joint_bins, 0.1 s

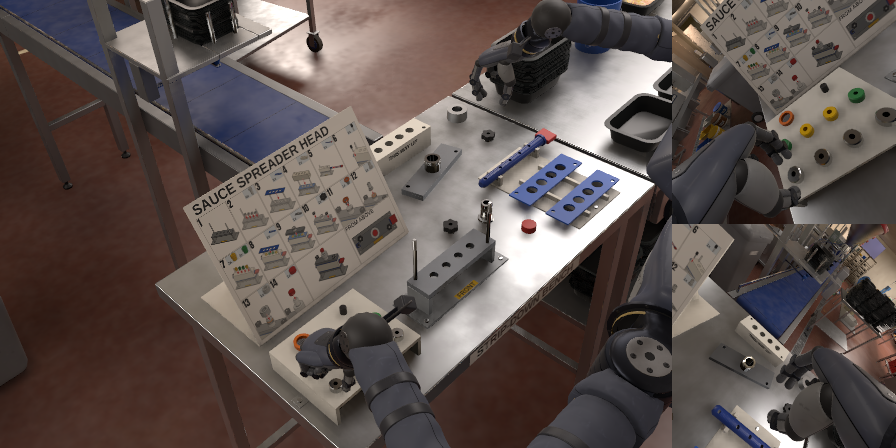R joints 129 65 -104 103 86 -80 42, 540 -340 227, 0 0 -100, 100 -9 0, 35, tips 15 22 125, 23 72 126, 6 72 125, -10 40 66, -21 39 60. L joints 101 82 -92 117 80 -63 26, 497 345 84, 0 0 -100, -98 22 0, 36, tips 15 -21 125, 24 -72 125, 6 -72 125, -10 -40 66, -21 -39 59. Torso joints 625. Base. Camera 6 916 1070, 47 -59 -66, -83 -55 -9

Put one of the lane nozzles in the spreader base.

128 128 128 128 128 128 128 95 128 128 128 128 128 128 128 128 128 128 128 128 128 128 128 126 128 127 128 126 130 128 96 128 128 128 128 128 128 128 128 128 128 128 128 128 128 128 128 128 128 128
